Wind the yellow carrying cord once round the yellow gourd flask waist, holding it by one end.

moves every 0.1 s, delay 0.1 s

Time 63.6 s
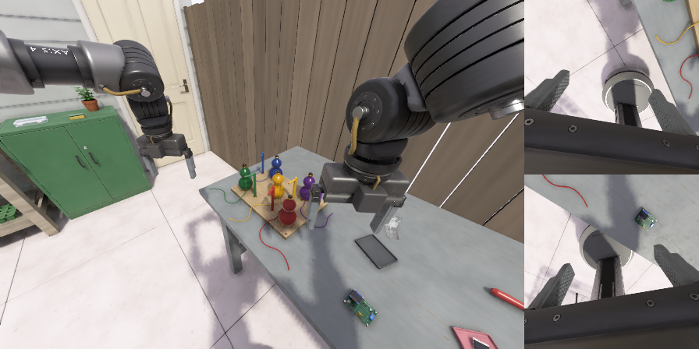C535 R539569303500600500600500492110e591474269 L433579358500600500600500493110e401500305

hold
B500500496
B500500485
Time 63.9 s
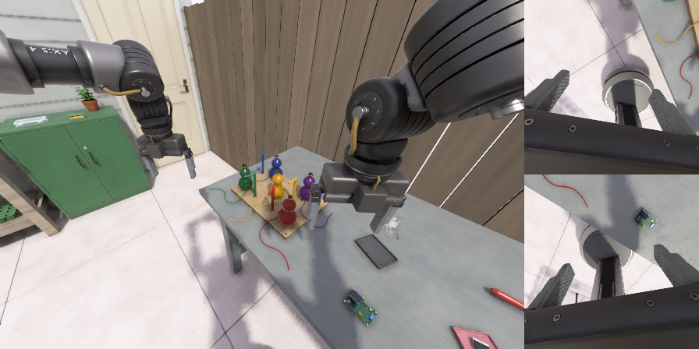C535 R539569303500600500600500492110e591474269 L433579358500600500600500493110e401500305

B500500471
R502500500 L503500500 B500500457
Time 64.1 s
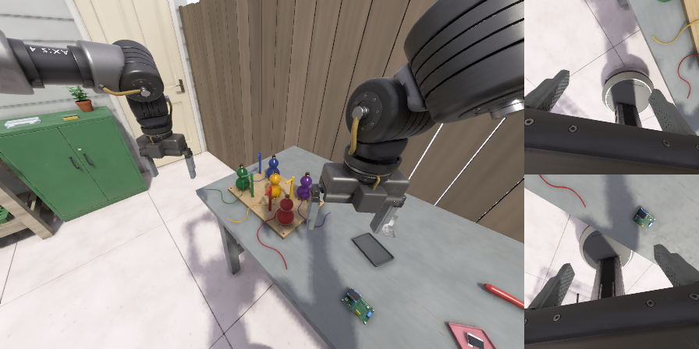C535 R539569303500600500600500492110e591474270 L433579358500600500600500493110e400500304

B500500445
B500500436
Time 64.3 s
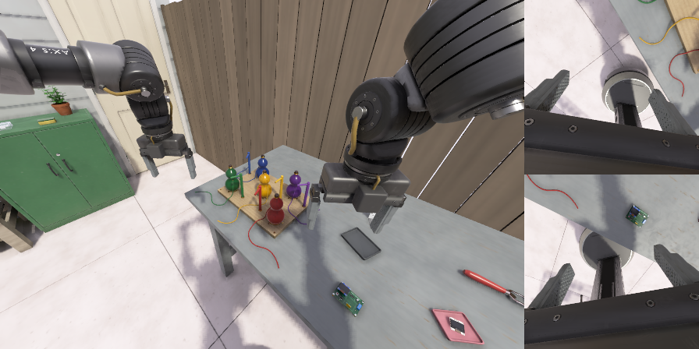C535 R539569303500600500600500492110e590474271 L434579358500600500600500493110e399500303

R502500499 L501499500 B500500432
B500500429
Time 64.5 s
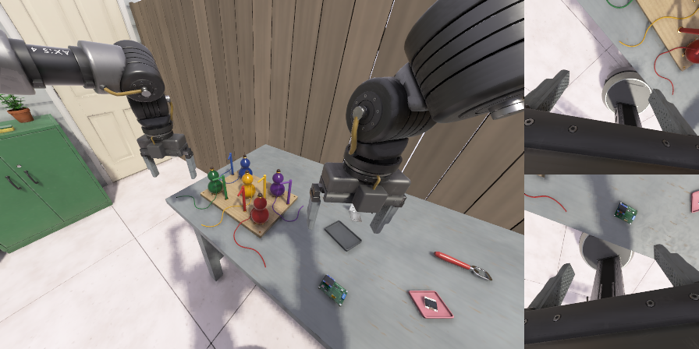C535 R539569303500600500600500492110e590474271 L434579358500600500600500493110e399500302

B500500428
L501500500 B500500433
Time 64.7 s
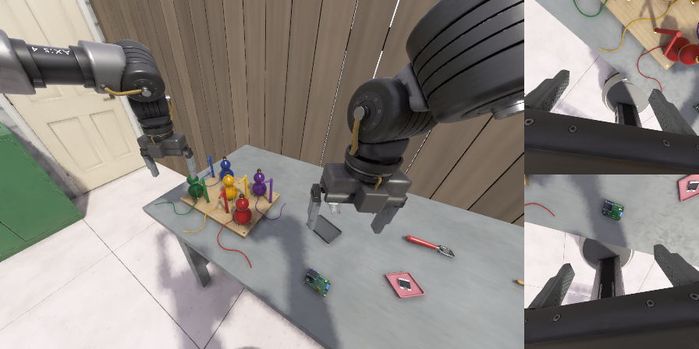C535 R539569303500600500600500492110e591474268 L434579358500600500600500493110e401500305

B500500439
B500500449
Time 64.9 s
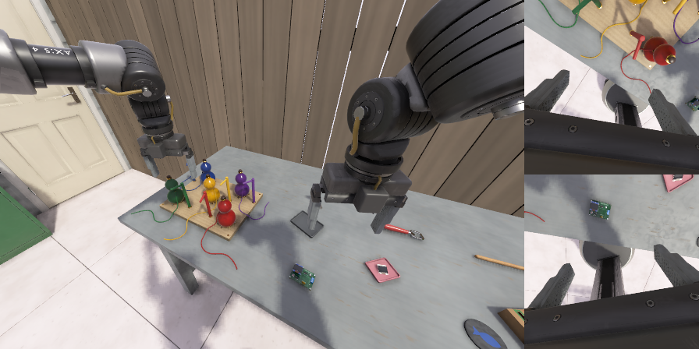C535 R539569303500600500600500492110e591474268 L434579358500600500600500493110e401500305

L498499499 B500500460
B500500473
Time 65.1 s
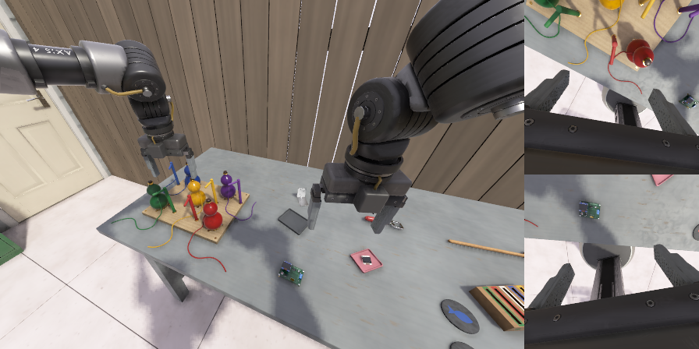C535 R539569303500600500600500492110e591474268 L434578358500600500600500493110e401500305

R498500500 L498500499 B500500487
R498500500 L498501499
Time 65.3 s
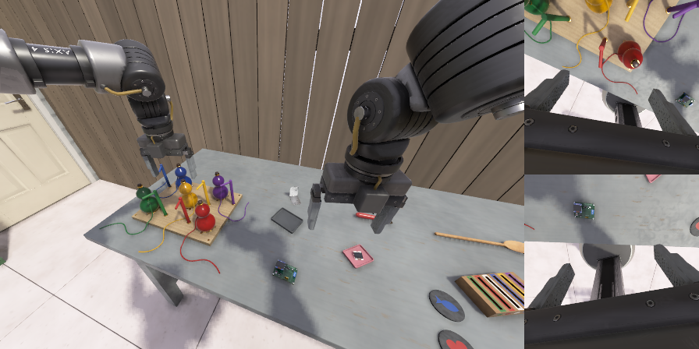C535 R539569303500600500600500492110e591475269 L434578358500600500600500493110e401500305

hold
L499500500
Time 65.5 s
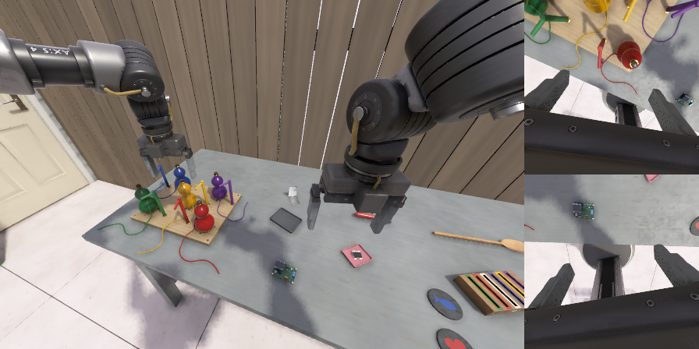C535 R539569303500600500600500492110e591474269 L433579358500600500600500493110e401501305

hold
hold
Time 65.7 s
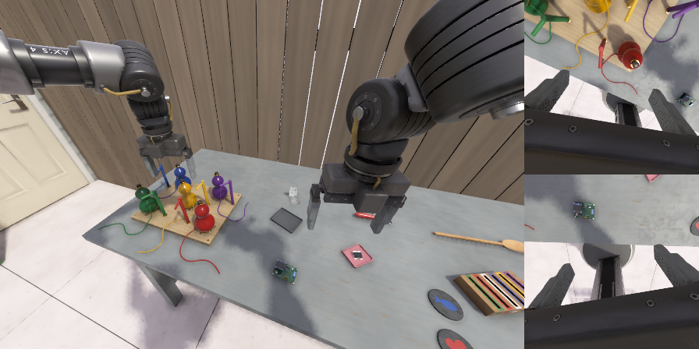C535 R539569303500600500600500492110e591474269 L433579358500600500600500493110e401500305

R500500500
hold
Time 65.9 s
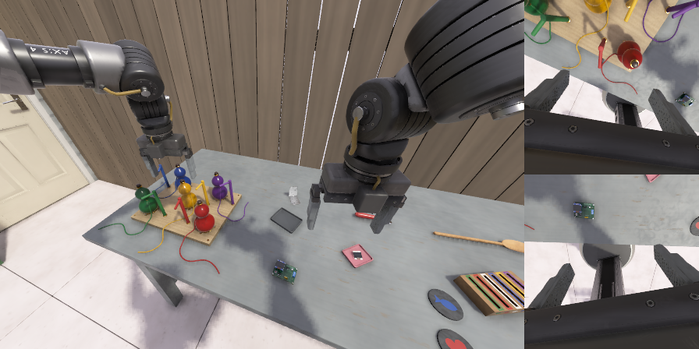C535 R539569303500600500600500492110e591474269 L433579358500600500600500493110e401500305

L499500500
hold
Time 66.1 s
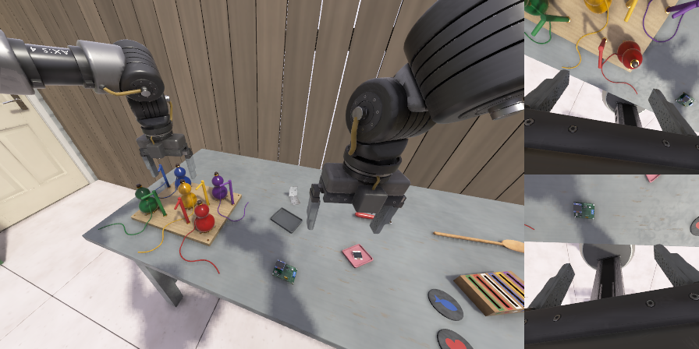C535 R539569303500600500600500492110e591474269 L433579358500600500600500493110e401500305

hold
L495504497500504500494
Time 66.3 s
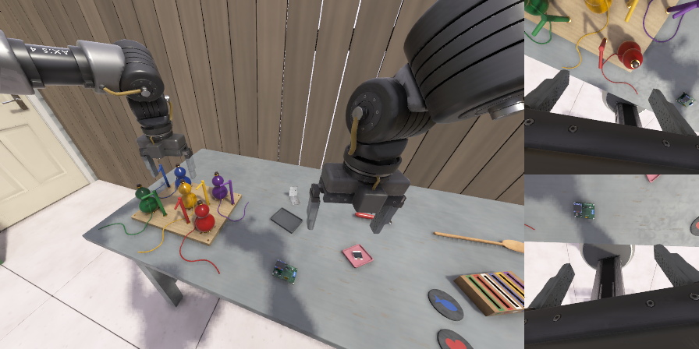C535 R539569303500600500600500492110e591474269 L433579358500600500600500493110e401500305

L489509493500508500484
L482515489500512500500
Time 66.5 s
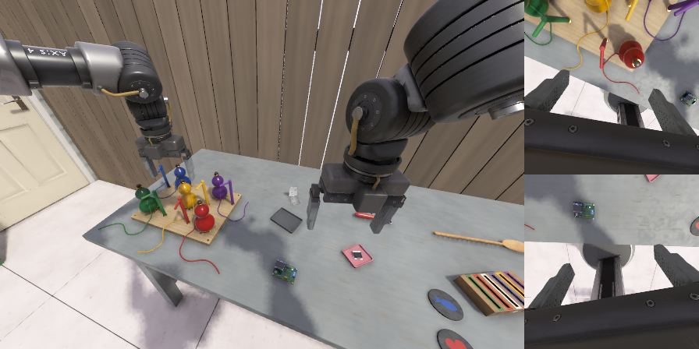C535 R539569303500600500600500492110e591474269 L432580357500600500599500489103e400501305

L478519487500515500486
L476522486500517500500
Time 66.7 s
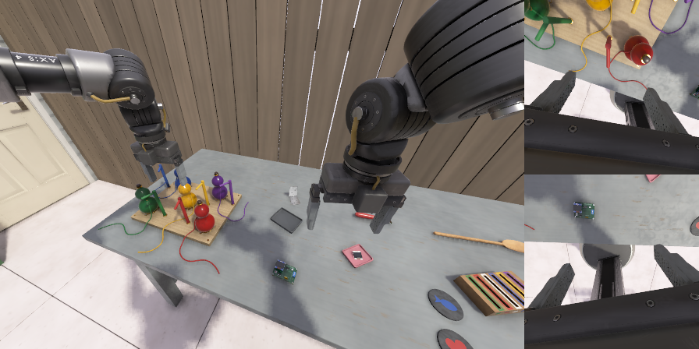C535 R539569303500600500600500492110e591474269 L427584354500600500597500476082e393503303

L476523485500519500489
L477524485500519500500
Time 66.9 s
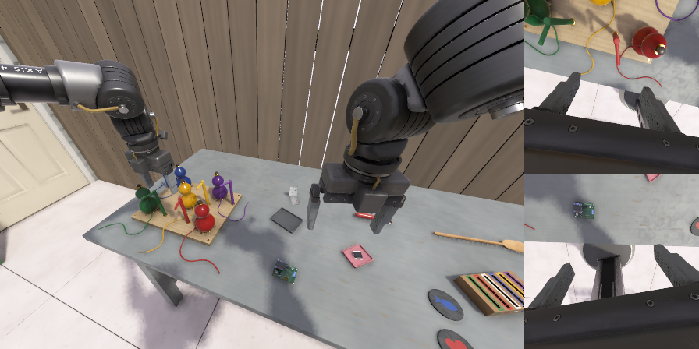C535 R539569303500600500600500492110e591474269 L423588352500600500594500467075e390504302

L477525485500519500489
L476527485500518500500
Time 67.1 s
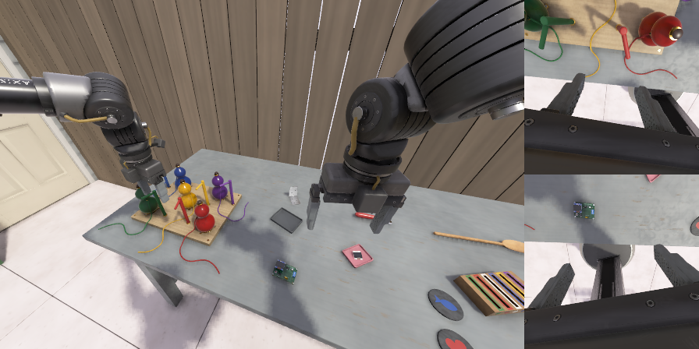C535 R539569303500600500600500492110e591474269 L416595348500600500587500450060e382509299

L477527486500519500488e475521492
L478528487500519500500
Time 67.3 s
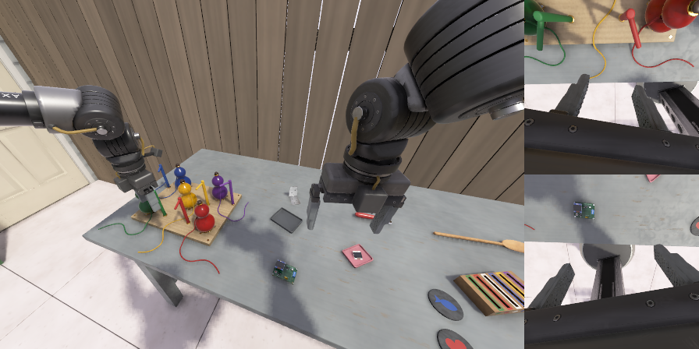C535 R539569303500600500600500492110e591474269 L413599346500600500581500442053e380510298

L480529488500518500488
L481530488500518500500e480525494
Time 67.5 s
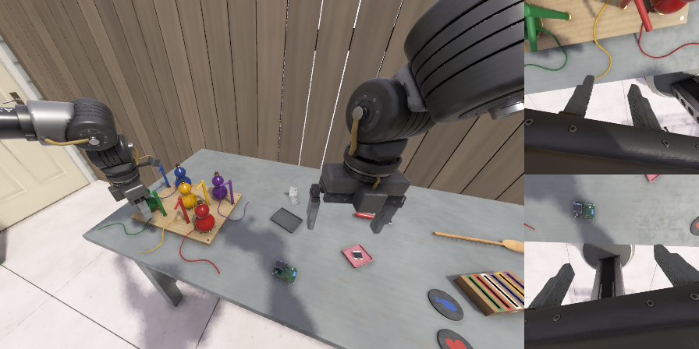C535 R539569303500600500600500492110e591474269 L408605343500600500572500431041e375515296

L482530489500519500495e479530494
L483532490500519500500
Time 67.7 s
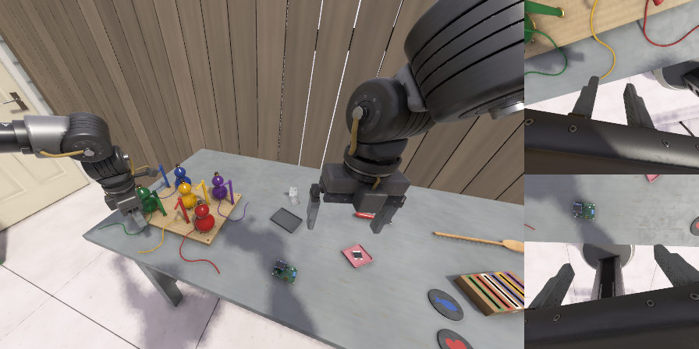C535 R539569303500600500600500492110e591474269 L404612340500600500562500422030e370520295

L485533490500519501500e486526496
L487534491500518501500e487528497
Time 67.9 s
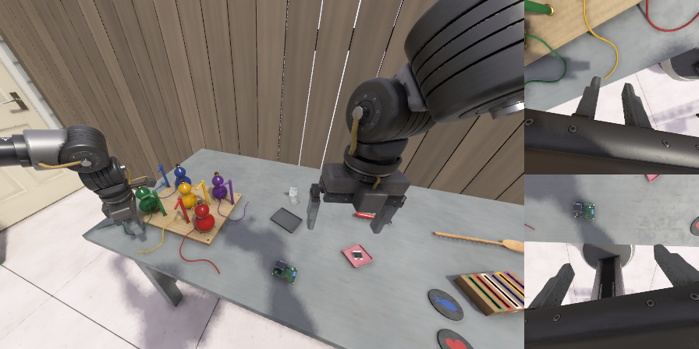C535 R539569303500600500600500492110e591474269 L400621338500600500547500412030e365529293

L490535493500518500500
L492534496500518500500e493524500
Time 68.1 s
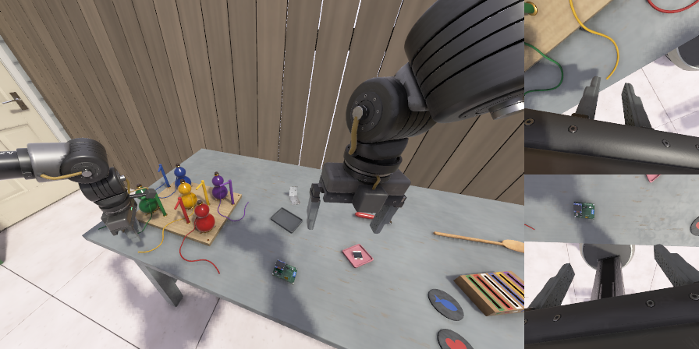C535 R539569303500600500600500492110e591475269 L398626337500600500538500408030e364532293

L494531497500516500500e495523501
L497526498500510500500e496521501
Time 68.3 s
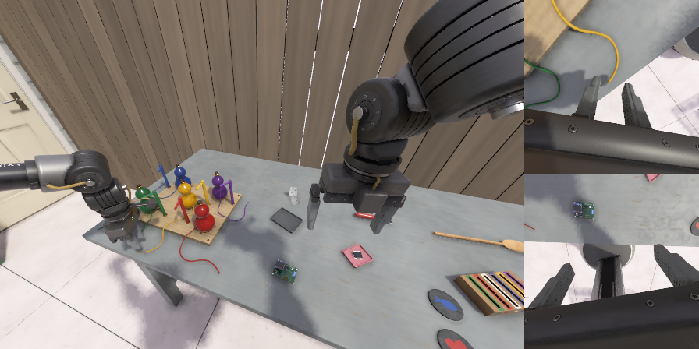C535 R539569303500600500600500492110e591474269 L397633336500600500526500403030e362537293

L499520499501505500500e496518500
L500512499e498512500
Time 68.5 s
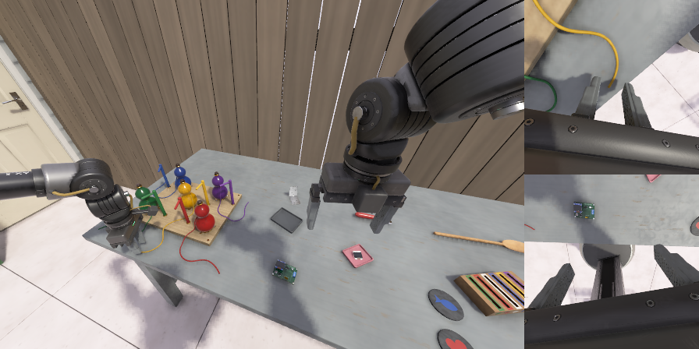C535 R539569303500600500600500492110e591474269 L396640335500600500519500402030e361544294

hold
hold
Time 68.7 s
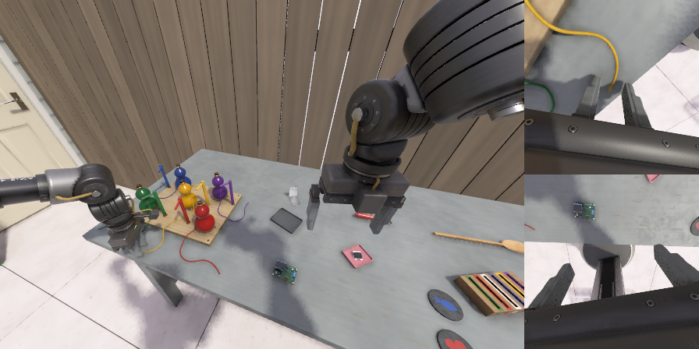C535 R539569303500600500600500492110e591474269 L396641335500600500518500402030e361545293

hold
hold
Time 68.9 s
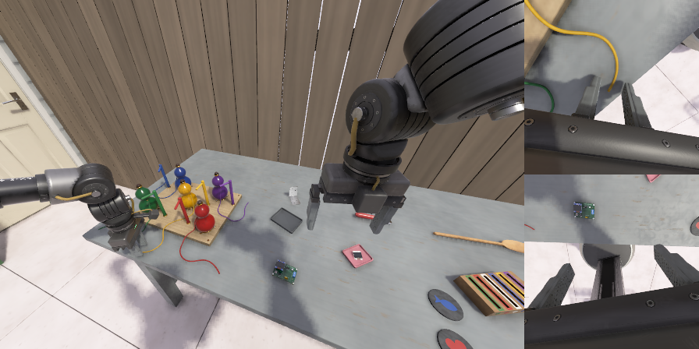C535 R539569303500600500600500492110e591475269 L396641335500600500519500402030e361545293

hold
L500501500
L499503499
L499505499
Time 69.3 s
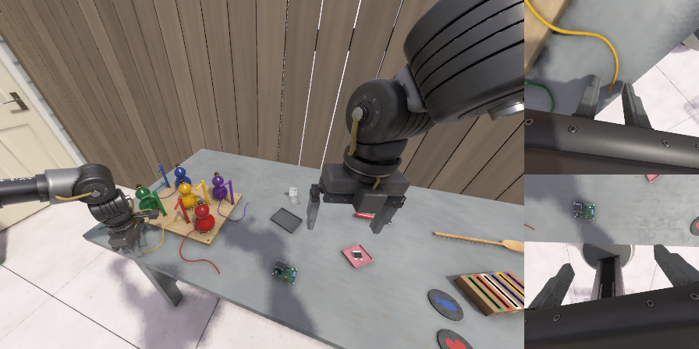C535 R539569303500600500600500492110e591475269 L396641335500600500519500402030e361545293

L499505498
L499505498499500500500
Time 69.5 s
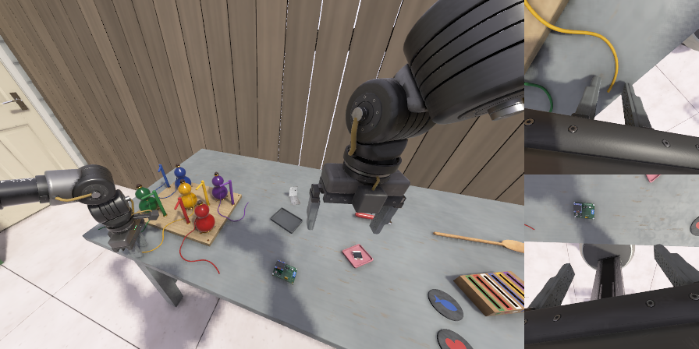C535 R539569303500600500600500492110e591475269 L396642335500600500519500402030e361546293

L499506499
L500506500
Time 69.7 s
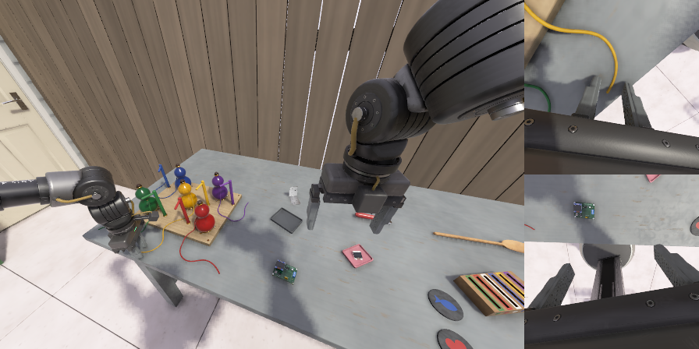C535 R539569303500600500600500492110e591475269 L395643335500600500519500402030e361546293

L500506500
L500505500
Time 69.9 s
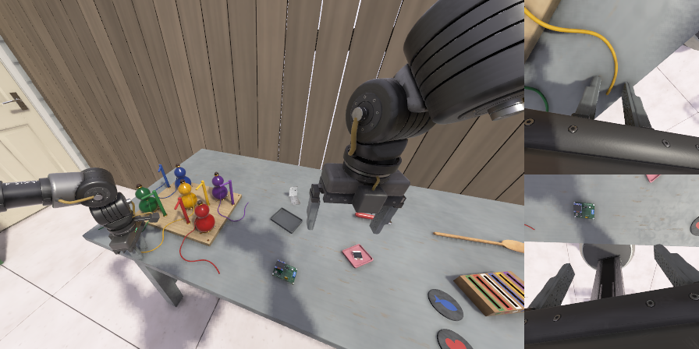C535 R539569303500600500600500492110e591474269 L395645335500600499519499402030e361547294

L500500500
hold
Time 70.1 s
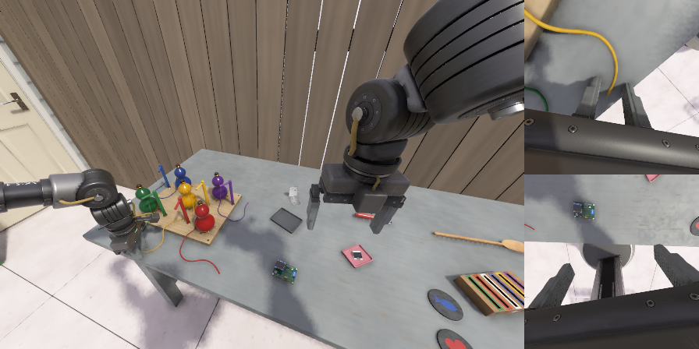C535 R539569303500600500600500492110e591475269 L395645335500600500519500402030e361547294

hold
hold
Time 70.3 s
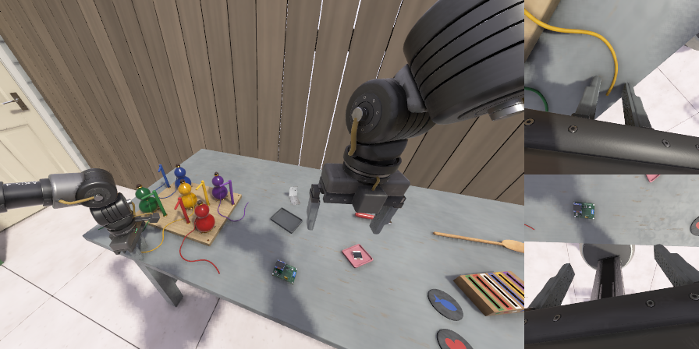C535 R539569303500600500600500492110e591475269 L395645335500600500519500402030e361547294

hold
hold
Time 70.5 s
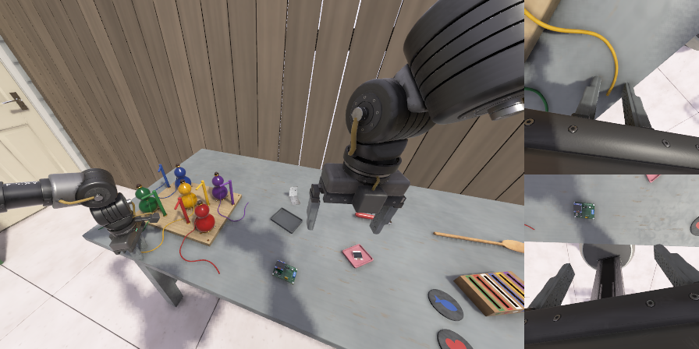C535 R539569303500600500600500492110e591475269 L395645335500600500519500402030e361547294

L500500500500500500470
hold
hold
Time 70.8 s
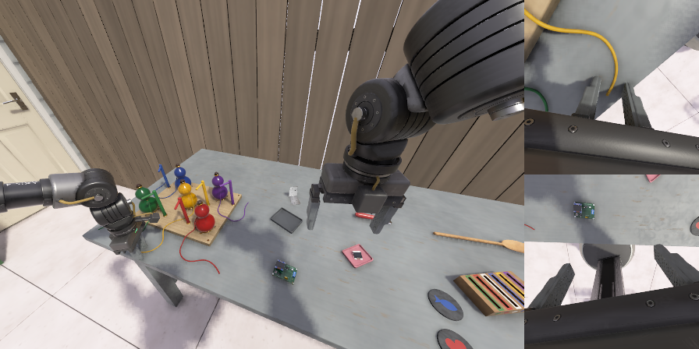C535 R539569303500600500600500492110e591475269 L395645335500600500519500402030e361547294

hold
hold
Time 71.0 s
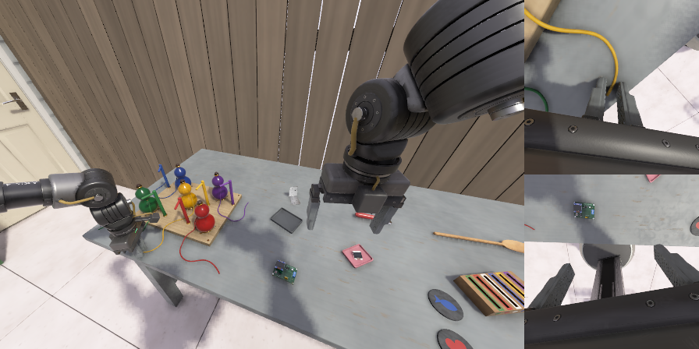C535 R539569303500600500600500492110e591475269 L395645335500600500519500402003e361547294

hold
hold
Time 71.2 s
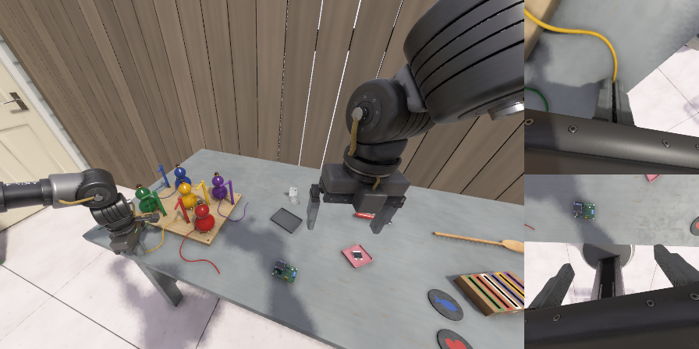C535 R539569303500600500600500492110e591475269 L395645335500600500519500402002e361547294

hold
L501484502507500500500
L501467504513500501500
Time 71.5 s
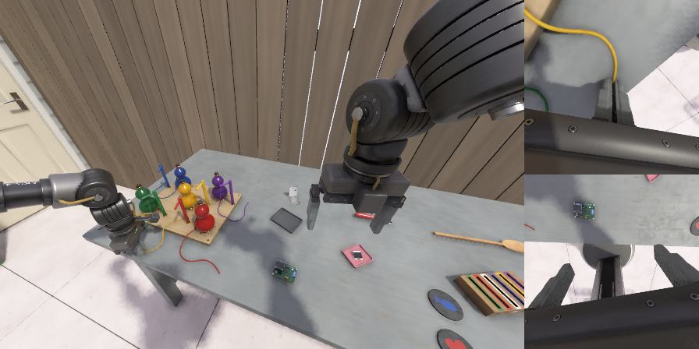C535 R539569303500600500600500492110e591474268 L395643335500600503519503402002e360546292

L502453505515500501500
L503446507515500502500
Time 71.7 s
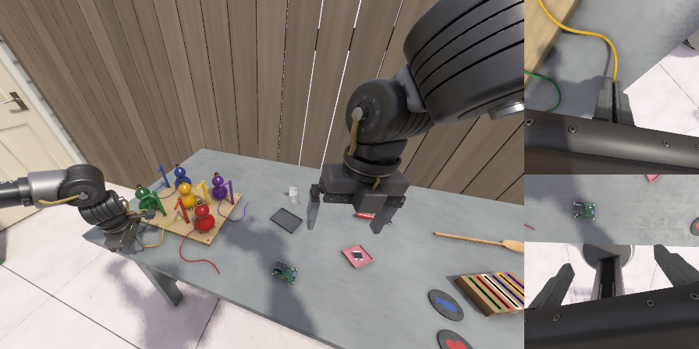C535 R539569303500600500600500492110e591475269 L396633336499599514519514403002e356544286

L505442510515500502500e492481481
L507442512515500502500e496478485
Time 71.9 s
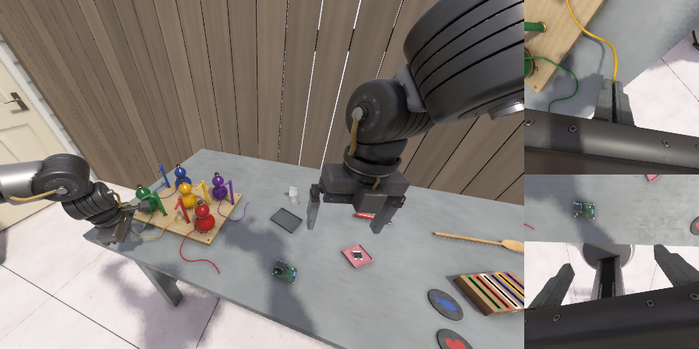C535 R539569303500600500600500492110e591475269 L396624338498597523519523404002e355542284

L509443513515500502500e499478489
L510443514515500502500e503474492
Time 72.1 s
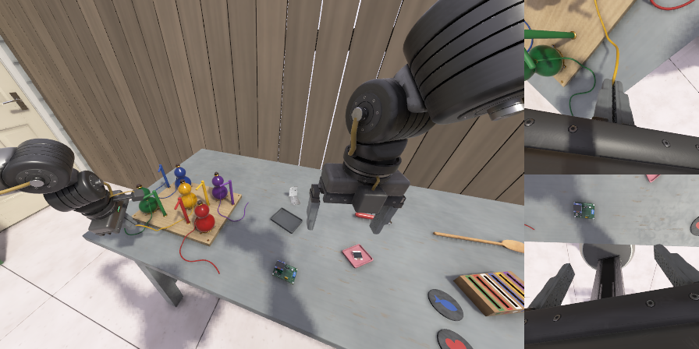C535 R539569303500600500600500492110e591474269 L398608341496593536518536409002e354535279

L511443516515500501500e505473494
L513444518515500501500e509469496
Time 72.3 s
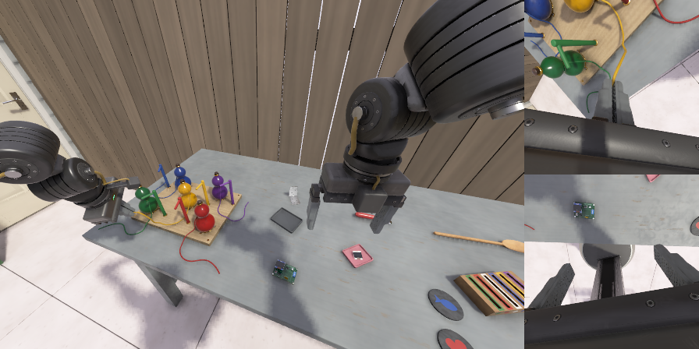C535 R539569303500600500600500492110e591474269 L400599343496590544518544412002e355532279

L514445519514500502500e511467498
L515445520515500502500e512470499
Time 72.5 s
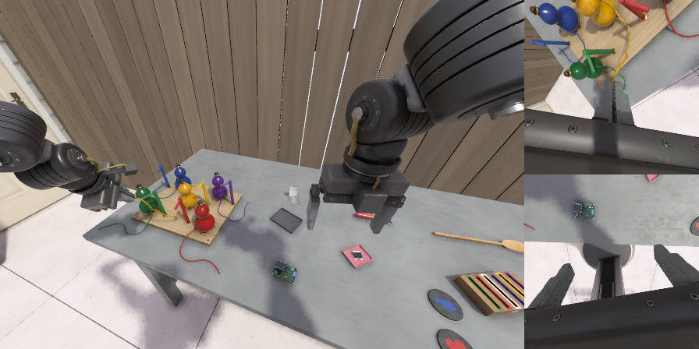C535 R539569303500600500600500492110e591475269 L403588347495584553517553417002e356526278

L515449520515500502500e512476501
L514455518514500501500e512477500
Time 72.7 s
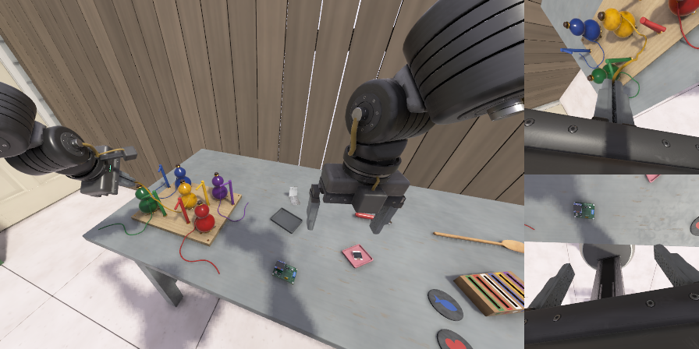C535 R539569303500600500600500492110e591475269 L407573352493576564516564425002e360517277

L509472511509500501500e508484499
L504489504504500500500e503493499
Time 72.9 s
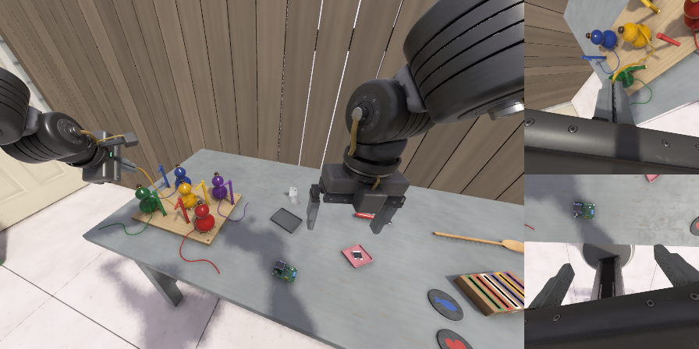C535 R539569303500600500600500492110e591475269 L409567355493572569516569430002e361515277

hold
hold
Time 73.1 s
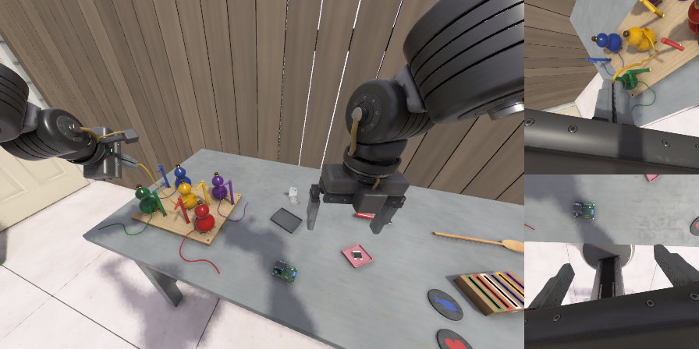C535 R539569303500600500600500492110e591475269 L409566355493571570516570431002e362513277

L499501500
hold
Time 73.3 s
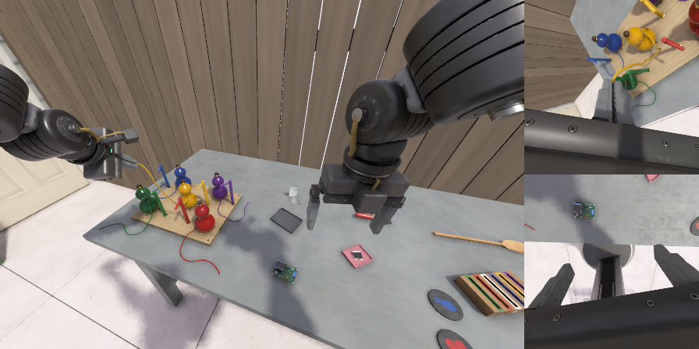C535 R539569303500600500600500492110e591475269 L409566355493571570516570431002e362513277

hold
L493496507
